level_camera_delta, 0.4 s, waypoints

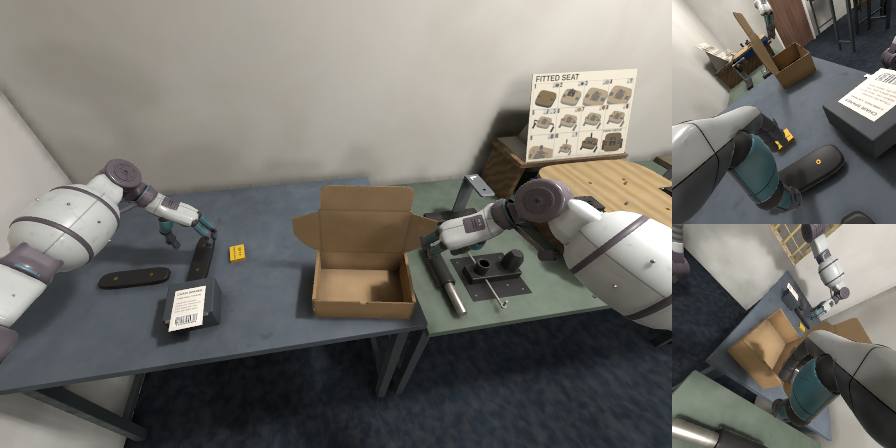R 278 566 486, -1 93 37, -100 1 -5, 35, tips 21 30 153, 30 85 154, 6 85 154. L -434 649 593, -2 100 0, -99 -2 -12, 75, tips 21 -10 153, 34 -106 155, 9 -105 155. Base. Head 5 44. Camera 739, 0 69 72, 100 0 0

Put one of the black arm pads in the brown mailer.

R500500500500500500501t500500500i500500500 L506567502500500500493t500494500i500504500m500504500 B500500500
